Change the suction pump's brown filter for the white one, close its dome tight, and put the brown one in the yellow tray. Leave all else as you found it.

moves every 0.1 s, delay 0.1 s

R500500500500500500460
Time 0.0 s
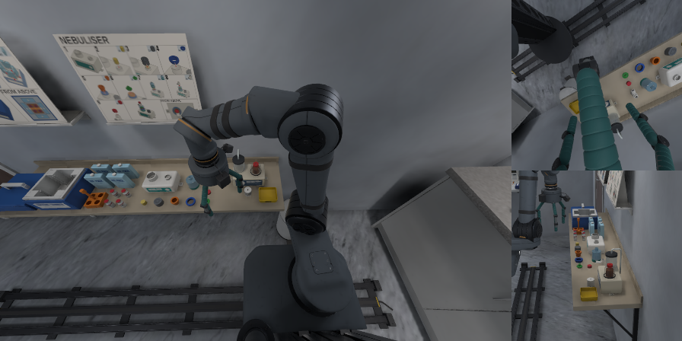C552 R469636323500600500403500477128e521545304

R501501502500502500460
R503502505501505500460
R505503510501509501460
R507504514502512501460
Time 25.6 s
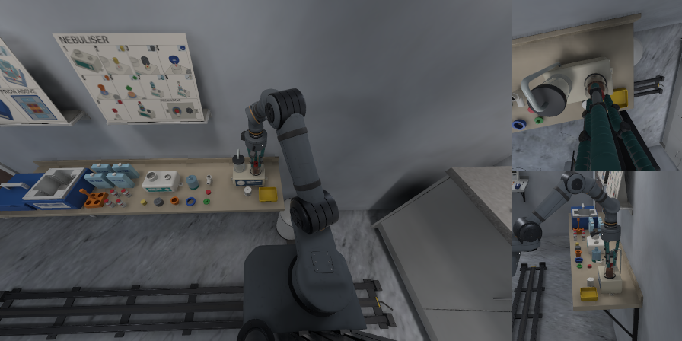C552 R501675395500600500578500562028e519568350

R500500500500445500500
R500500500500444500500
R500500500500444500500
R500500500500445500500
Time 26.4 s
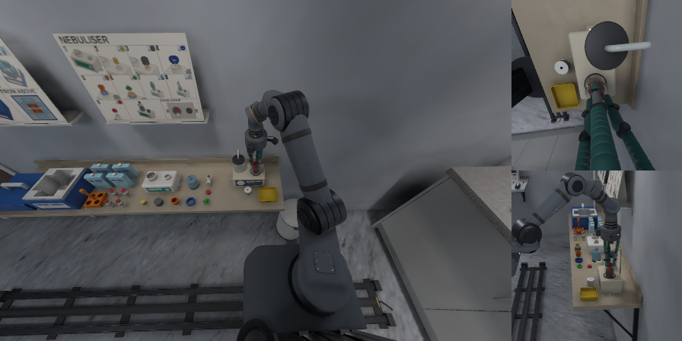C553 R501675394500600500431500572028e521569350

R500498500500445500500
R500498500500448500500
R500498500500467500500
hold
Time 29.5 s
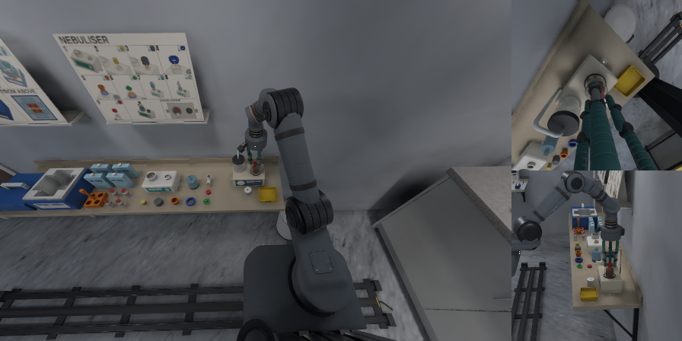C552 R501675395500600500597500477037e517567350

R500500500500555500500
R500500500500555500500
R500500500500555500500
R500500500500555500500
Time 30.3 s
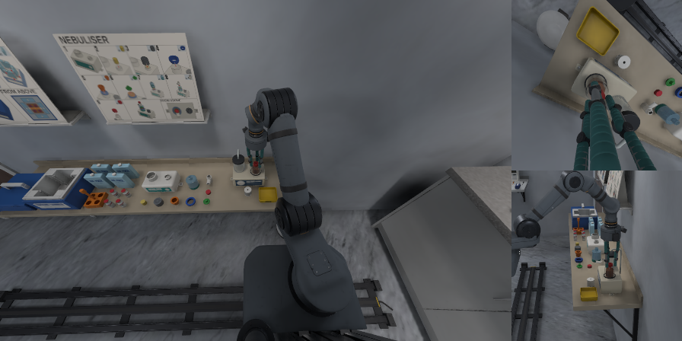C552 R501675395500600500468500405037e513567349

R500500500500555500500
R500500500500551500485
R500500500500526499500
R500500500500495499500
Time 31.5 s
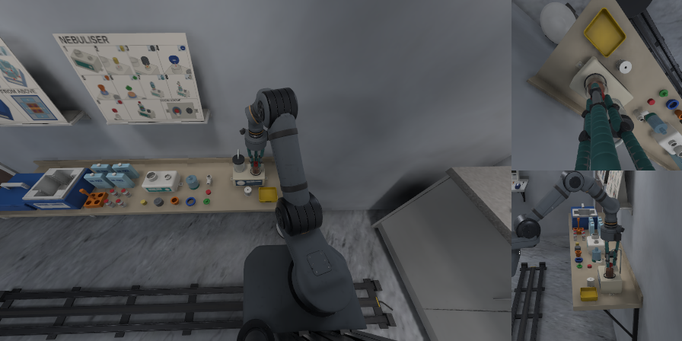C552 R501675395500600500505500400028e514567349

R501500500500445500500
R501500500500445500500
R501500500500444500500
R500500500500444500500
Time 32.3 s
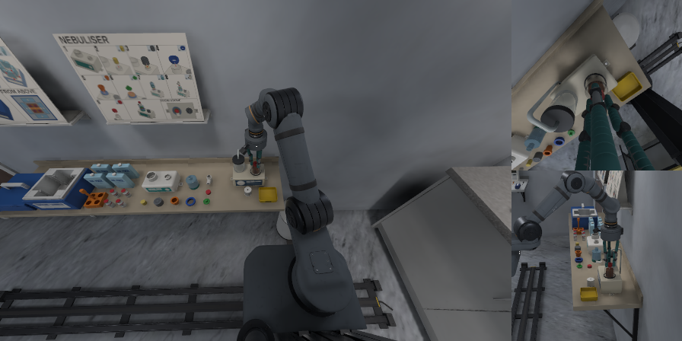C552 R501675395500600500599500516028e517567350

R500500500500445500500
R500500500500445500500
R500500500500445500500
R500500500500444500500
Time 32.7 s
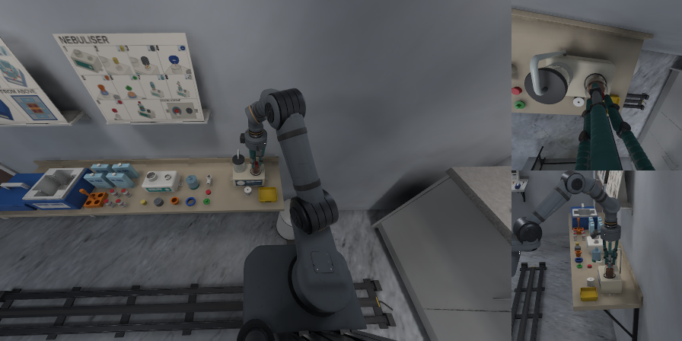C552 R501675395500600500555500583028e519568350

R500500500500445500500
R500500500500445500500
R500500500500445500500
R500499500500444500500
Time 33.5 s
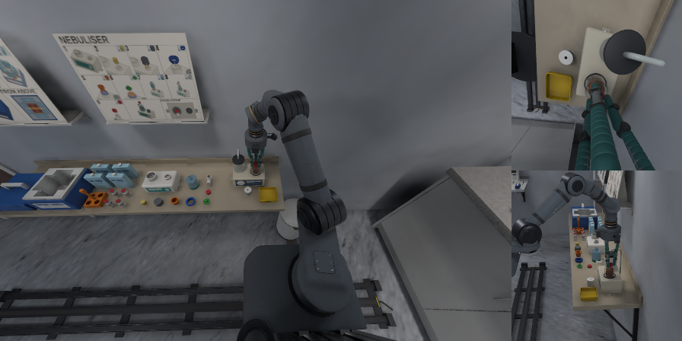C553 R501675394500600500411500546028e521569350

R501498500500468500500
R500500500500488500500
hold
hold
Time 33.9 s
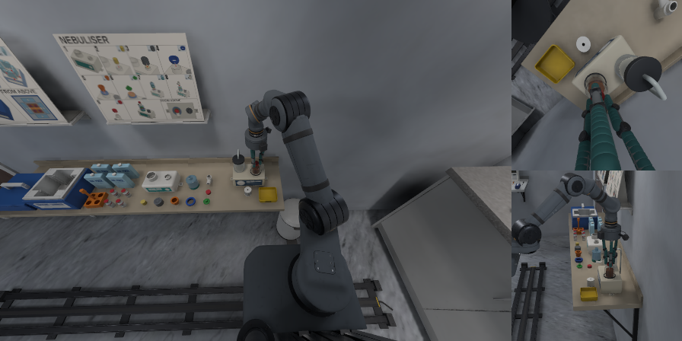C552 R501674395500600500400500499028e522570350

R500491500
R500482500500501500500
R501479499500505500500
R502481499500509500500
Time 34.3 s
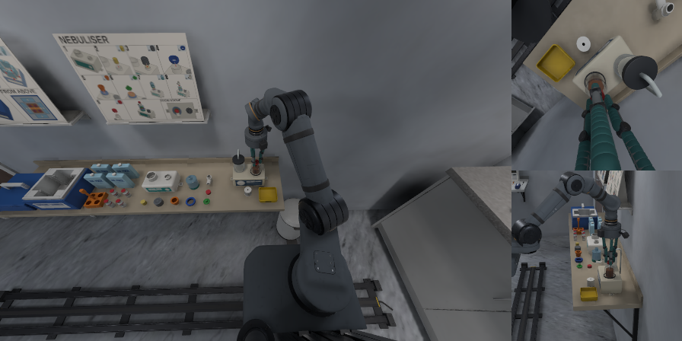C553 R501670395500600500400500499028e522568348

R507483501500513500500
R513487501500515500500
R518497500500517500500
R521508500500518500500
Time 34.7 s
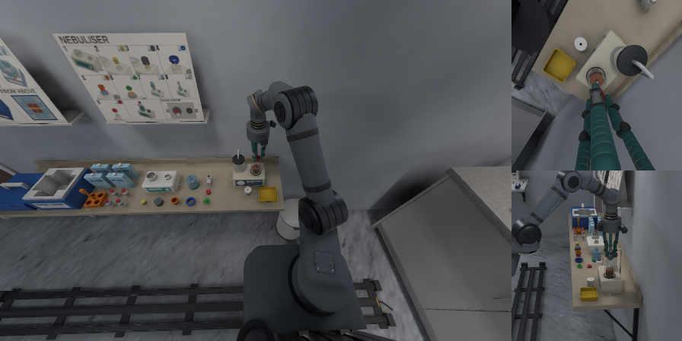C552 R504663395500600500401500517028e525564346

R520515500499518500500
R519518501499517500500
R516519501500517500500
R515519500500518500500
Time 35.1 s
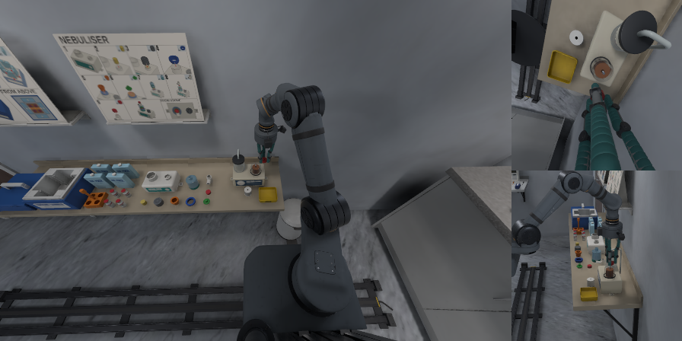C552 R513668395500600500410500543028e529565347

R515520500501518500500
R514521500501518500500
R513521500500518500500
R513521500500517500500
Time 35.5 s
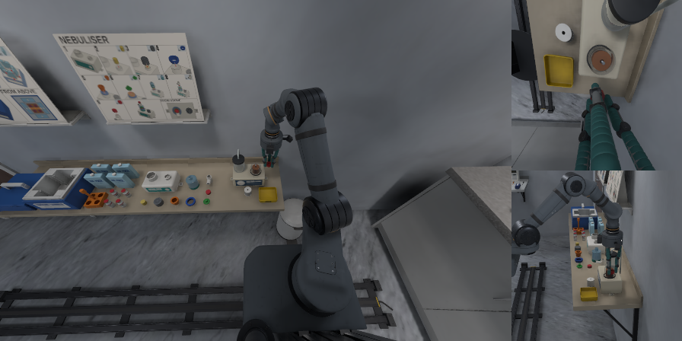C552 R519677394500600500425500566028e532567350

R512522500500517500500
R511522500500518500500
R510523500500518500500
R509523500501518500500
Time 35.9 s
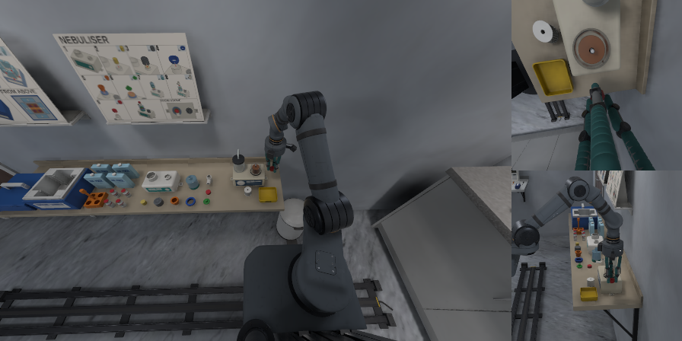C552 R524687395500600499445500583028e534572354

R508524500501518500500
R507523500500517500500
R505523500500517500500
R504523500500516500500
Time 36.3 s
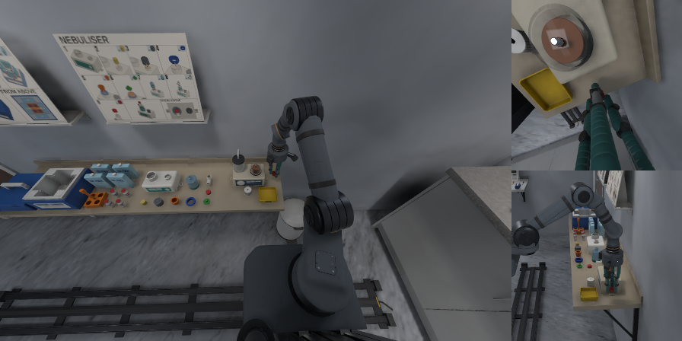C552 R528697395500600500469500595028e535578359

R502521500500513500500
R501517500501509500500
R501512500
R500508499500501500514
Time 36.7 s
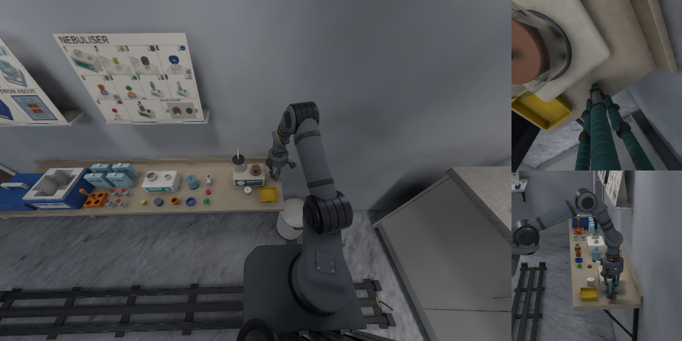C553 R529706395500600500489500599028e535584362

R500504500
hold
hold
hold
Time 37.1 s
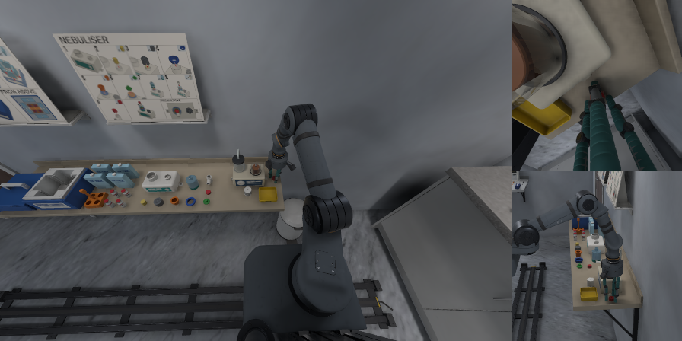C552 R529709395500600500490500599042e535586363

hold
R500491500
R500481500501501500500
R499473501502505501500
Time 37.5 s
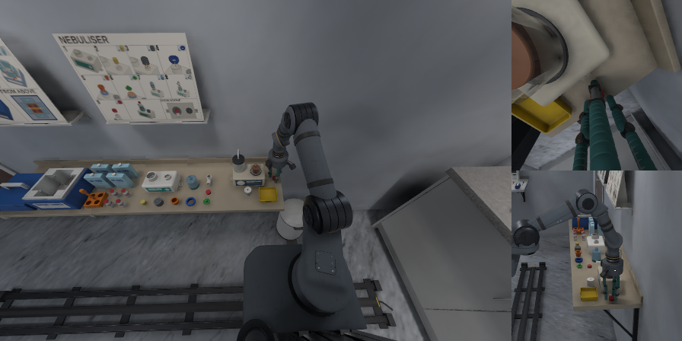C553 R529706394500600500490500599042e535585362

R497468504503510502532
R493463508504513502500
R489460512505515503500
R485460515506516504500
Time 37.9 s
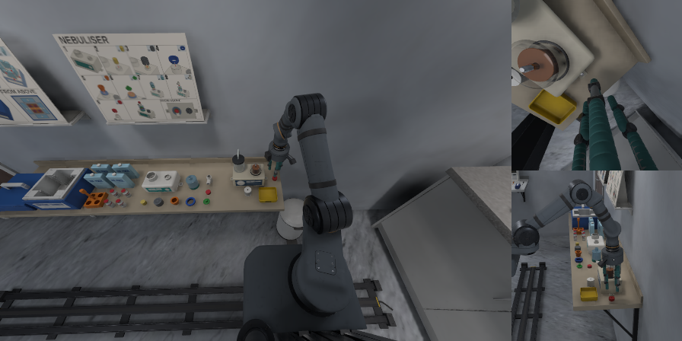C552 R527691397497600506505494600051e536574357

R482462517506516504500
R477465516505516504500
R473466513505516505500
R469470503505515506500
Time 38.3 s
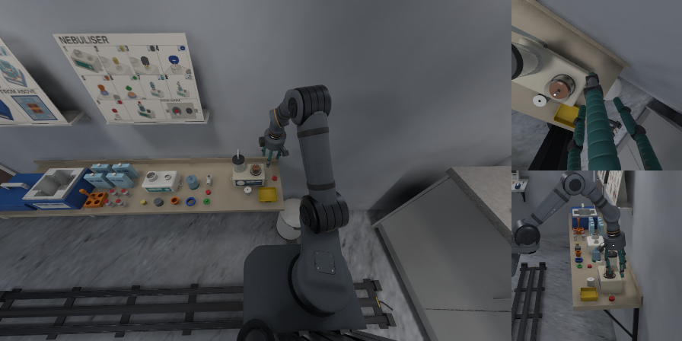C552 R518675404494599516530486594074e534565349

R468476492505515506500
R469489482505514506500
R473502477504514506500
R481515480503513505500
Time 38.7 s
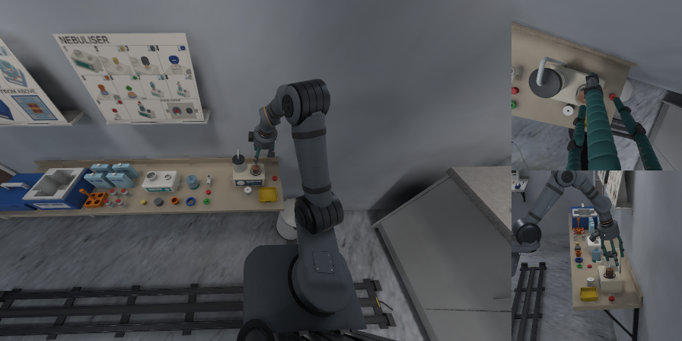C552 R505667400490596526552483584074e528558341

R489523487503511505500
R495526493502506504500
R499525497500503502500
R500522500
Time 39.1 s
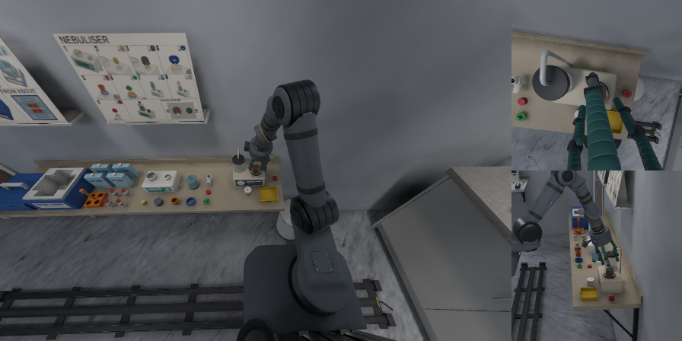C552 R501677395488594531563484576074e523558340

R500518500500500500478
R500511500
R500505499
R501502500
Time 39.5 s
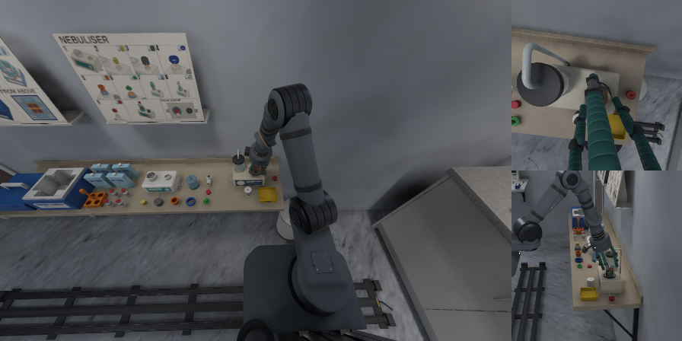C552 R501683395488594531564484575066e520562345

hold
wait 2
R500500500500500500494
hold
hold
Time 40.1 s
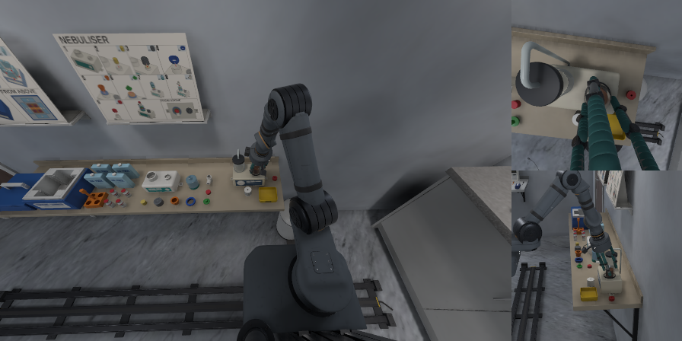C552 R501683395488594531564484575057e520563345

R500492500
R500483500
R500476500
R500473500
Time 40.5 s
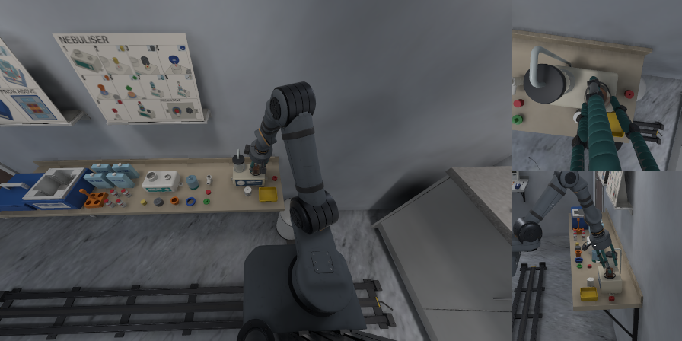C552 R501679394488594531564484575057e521561343

R499472499500499500500
R498472497500498500500
R495476489500497499500
R491484479499495499500e505490480
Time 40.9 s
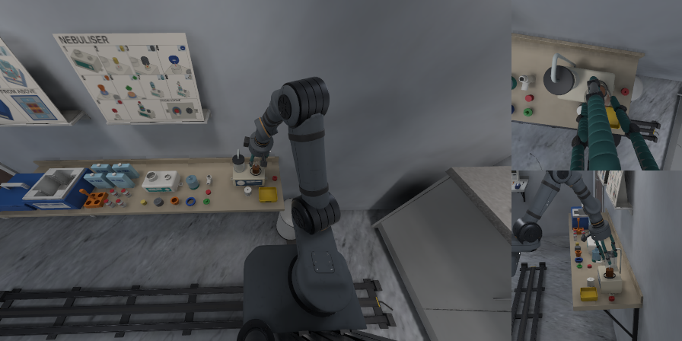C552 R501666393487594531562483577057e525555335

R484497469499494500500
R480508463499493500500
R475518463500493500500
R472524467500493500500
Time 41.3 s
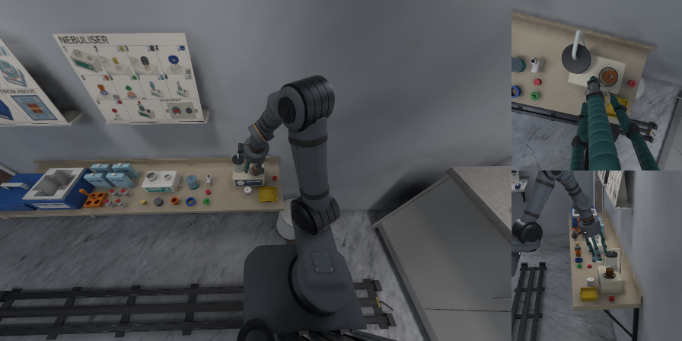C552 R493666380485594529555483582057e523551327

R477523476499494500500
R482520484499496500500
R485518487499497500500
R485517487500496500500e468508503
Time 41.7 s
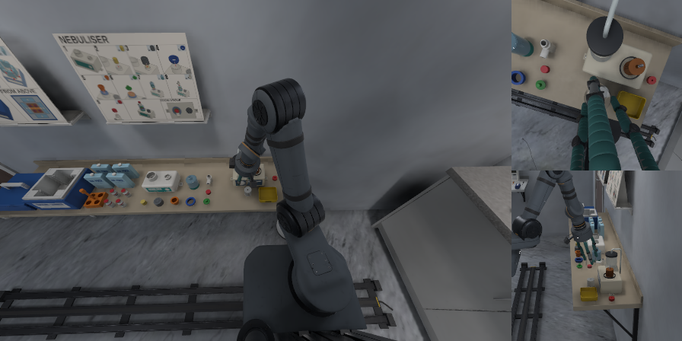C553 R484676370482595527548484586057e511553328

R480524487501495500500e464514506
R475534484500493499500
R476539488501493499500
R481540491501494500500
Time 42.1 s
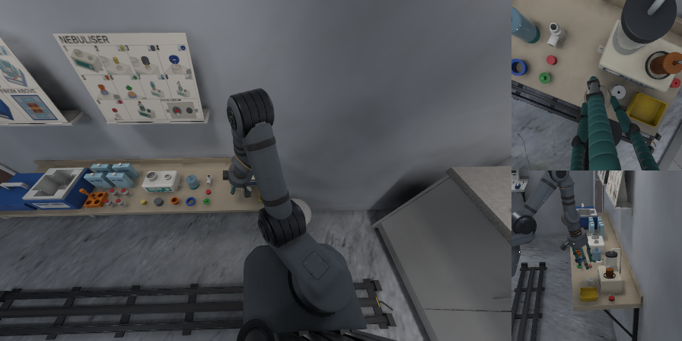C552 R474688365480595525540484590057e497559333

R490534494500495500500
R496527497500497500500
R499518499
R500510500501499500513
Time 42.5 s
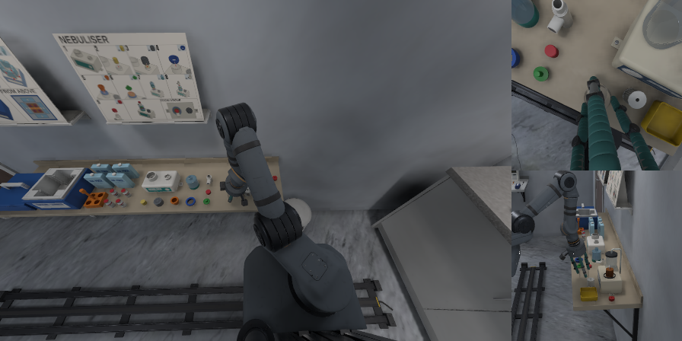C552 R470702362479595524535484592057e487573341

hold
R500502500500500500500
hold
hold
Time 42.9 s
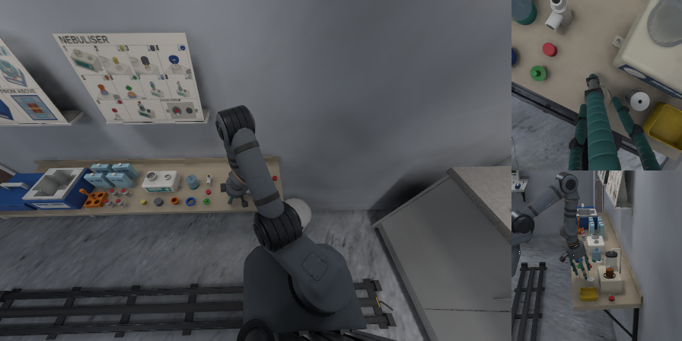C552 R470704362478594525534483592070e486575342

hold
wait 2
R500492500
R500483500
R501476500
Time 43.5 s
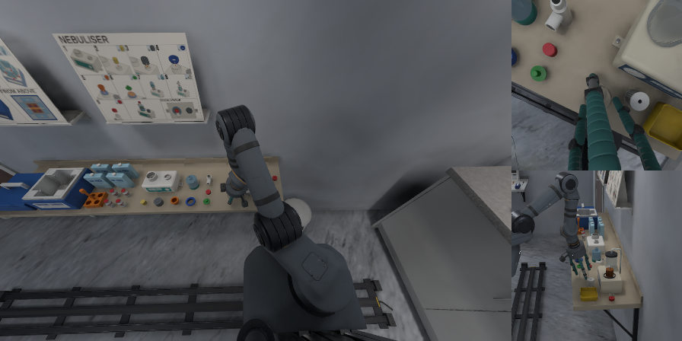C553 R470703362478594525534483592070e486574341

R502474501500501500490
R508470505499504500500
R516467508499506500500
R526466514499508500500
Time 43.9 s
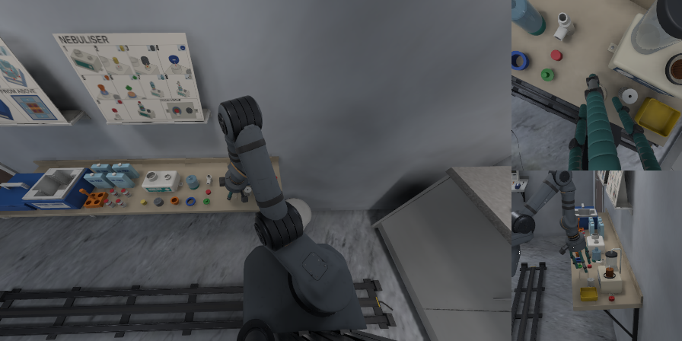C552 R472691363479594525537484592065e492563335

R530470517499508500500
R524480515500506499500
R515490511500504499500
R508494508
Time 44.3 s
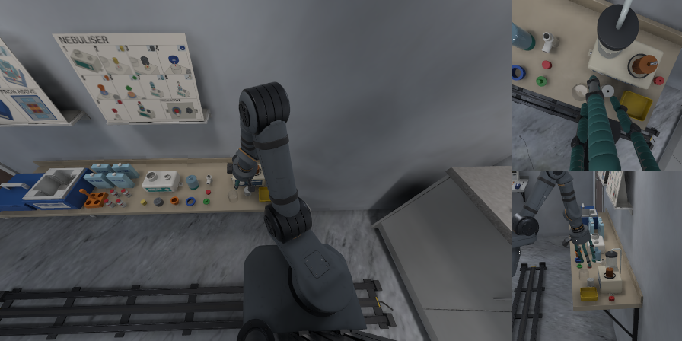C553 R482679369482595527546484587060e504554329

R508494509500502500500
R510494509
R509494508500502501500e525501503
R509495507499502500500e526502502
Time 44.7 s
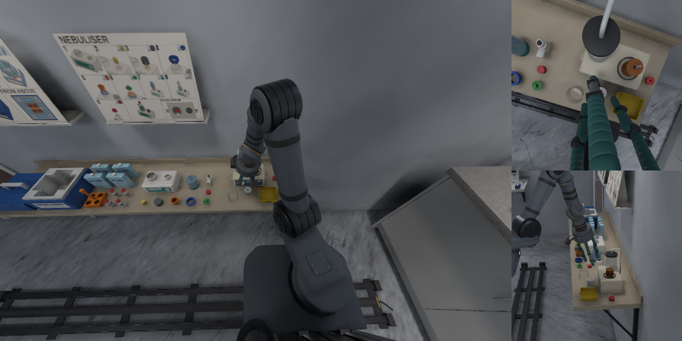C552 R486676373484595527549483586060e511553329

R512494510499503500500e524502502
R518491521500505501500e525502505
R523490532500507501500
R523495537499508500500
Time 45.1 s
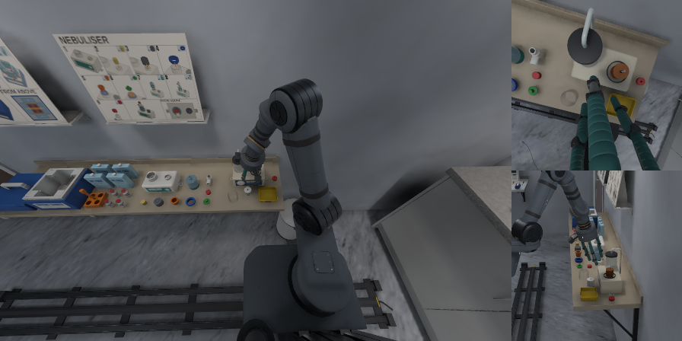C552 R492672379485595528553484583060e521554331

R519502536500507500500
R512511526501506500500
R506518516501505500500
R502522507
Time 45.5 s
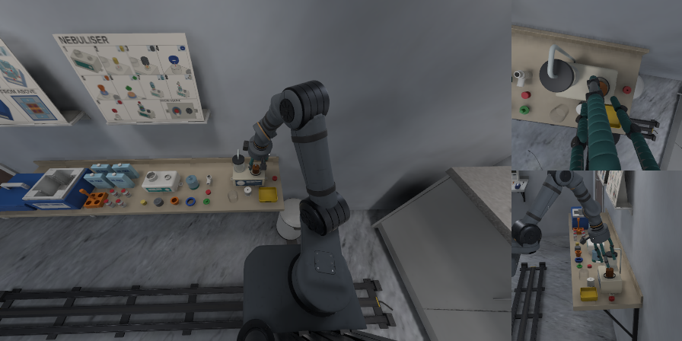C553 R501673392488595528562485577060e526558338

R501522502
R500518500
R500514500500500500476
R500509500
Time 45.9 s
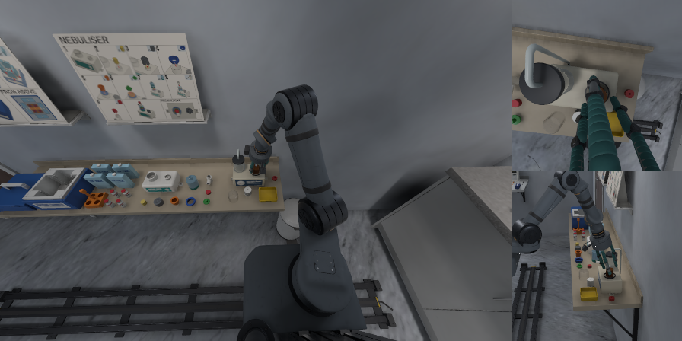C553 R501682394489595529564484576060e523563344

R500504500
hold
hold
hold
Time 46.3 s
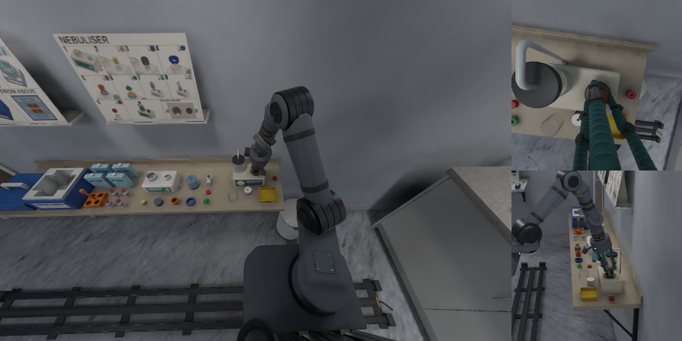C552 R501685394489595529564484576042e522564345

hold
R500500500500500500494
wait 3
Re505502498
hold
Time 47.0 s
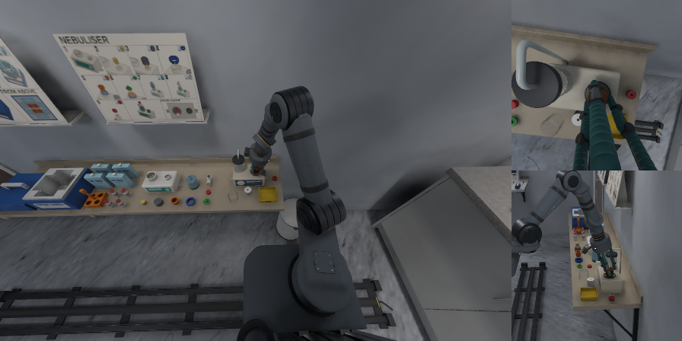C552 R501685394489595529564484576041e522564345

Re508504496
Re510506495
Re509505495
Re508506496
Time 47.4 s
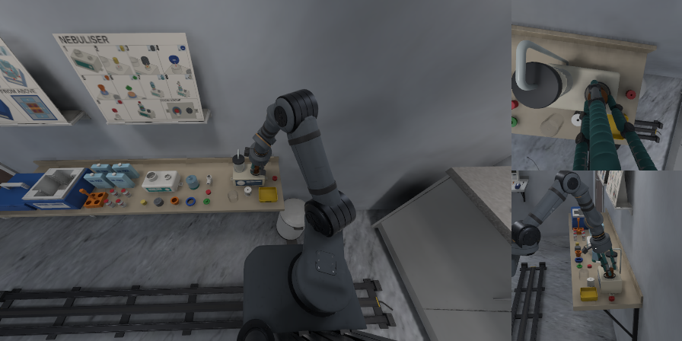C552 R501684395489595529564484576041e525566344

R500501500e509506495
R500498500e509505494
R500491499
R500483499
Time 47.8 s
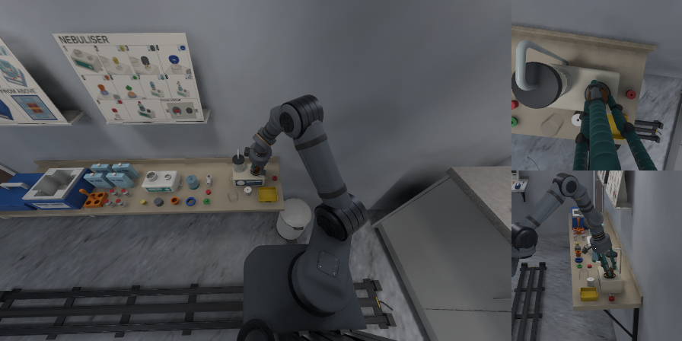C552 R501684394489595529564484576041e528569342

R500476500
R500472501500500500500
R500471500
R500471500
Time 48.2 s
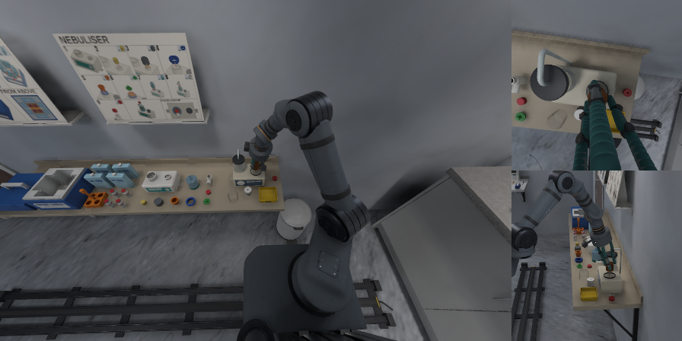C552 R501675394489595529563484576041e531563338

R500472500
R502476497
R507486490500501500500
R512497481
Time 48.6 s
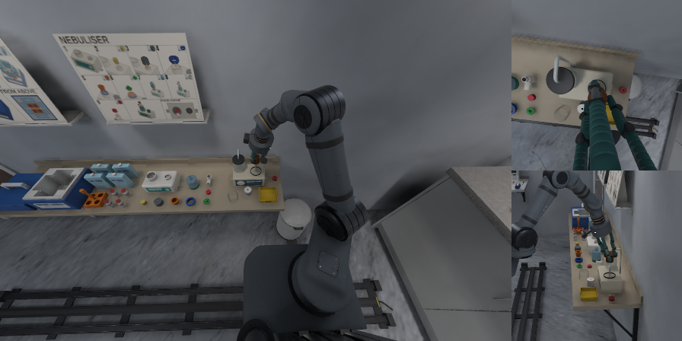C552 R502663394489595529564484576041e534558332

R517509473500502500500
R520519467
R521527466499502500500e509502491
R520533468499502500500e508510494
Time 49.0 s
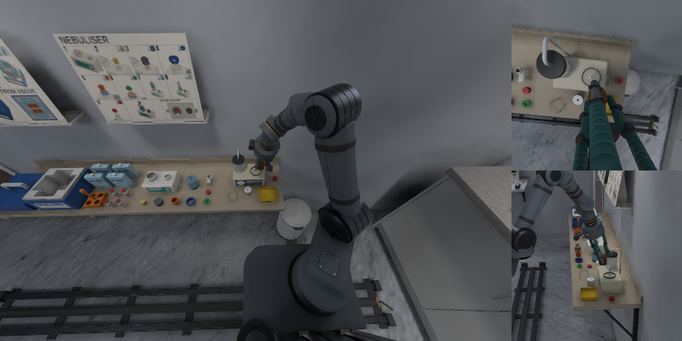C552 R508666383489595530565484574041e539554326

R518538471499502500500
R515540474499502500500
R510540480499502501500
R506536486
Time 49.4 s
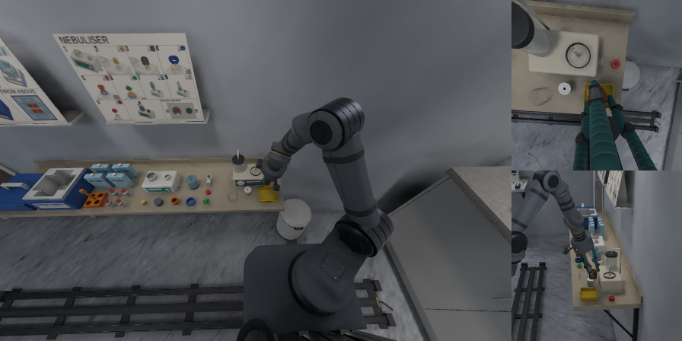C552 R516681371491595530567483572041e541562323

R503527492500501501500
R501518497
R501508499
hold
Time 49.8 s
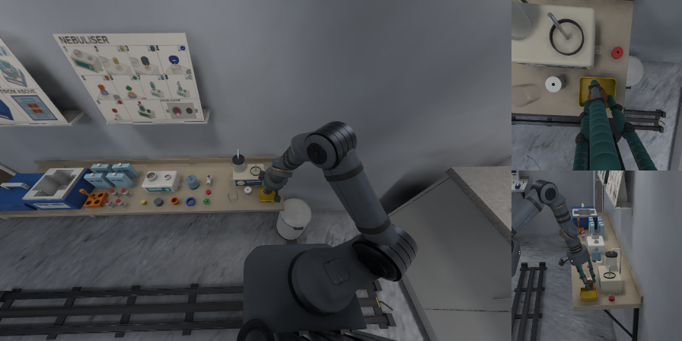C552 R518694367491595530569484571041e542573321

hold
R500508499
R500516499
R500519500
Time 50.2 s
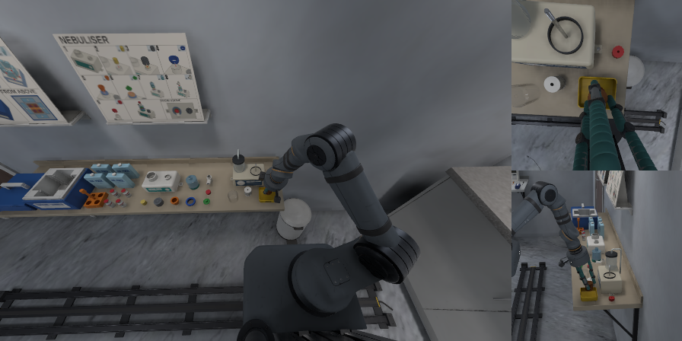C552 R518695366491595530569485571041e542575320

R500518500
R500514499500500500500
R500508500500500500510
R500503500
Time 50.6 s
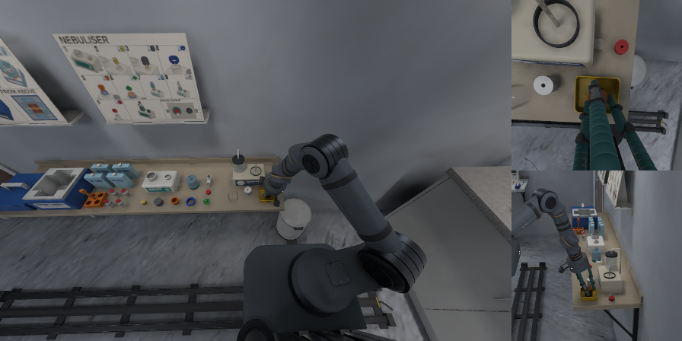C552 R518703366491595530569484571041e541582320

R500501500
hold
hold
hold
R500491500
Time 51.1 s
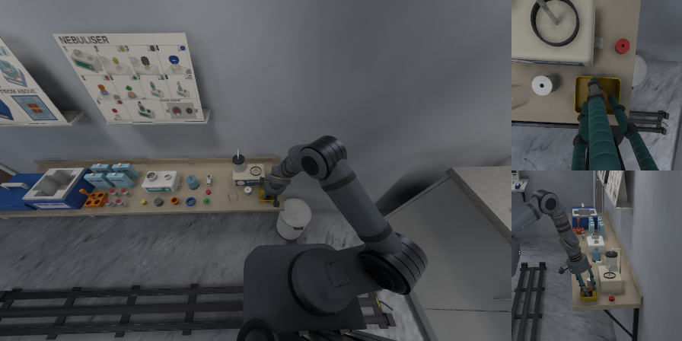C552 R518704366491595530569484571051e541583320

R500483500
R500478500499498499500
R499476500498496498505
R497474501497492496500
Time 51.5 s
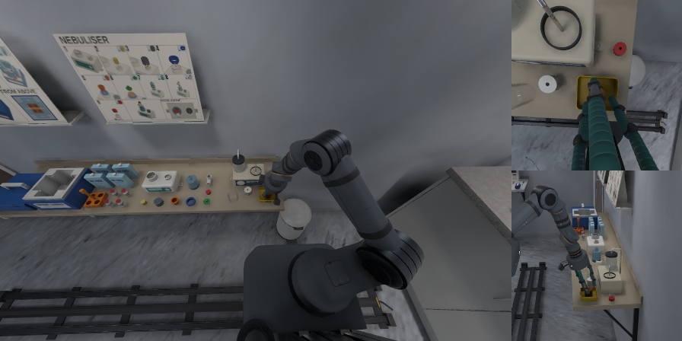C552 R518698366491595530568484572051e541577321

R495474501496488494500
R489476502495487494500
R484479502495487494500e475473518
R477486503495486494500e472484513
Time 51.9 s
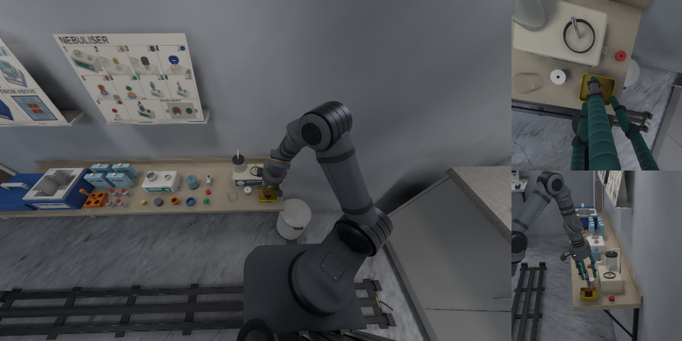C552 R515686367492597523555485582056e536563329

R472493503495485494500e469495512
R470502503494485495500
R470510504494485495500
R473515505495484496500
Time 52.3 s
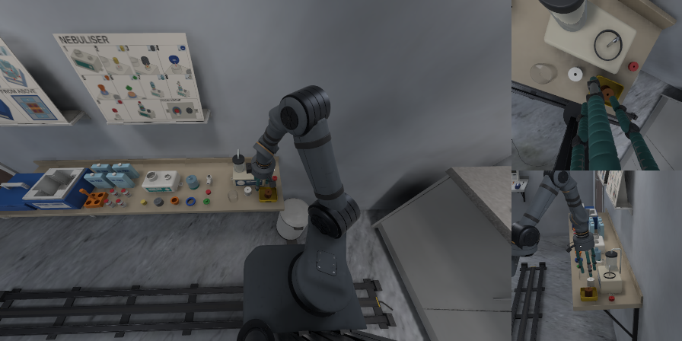C552 R505683368495599514535489593056e525559334

R475518504495484497500
R478519503495486498500
R482519503495487498500
R488516502497490499500
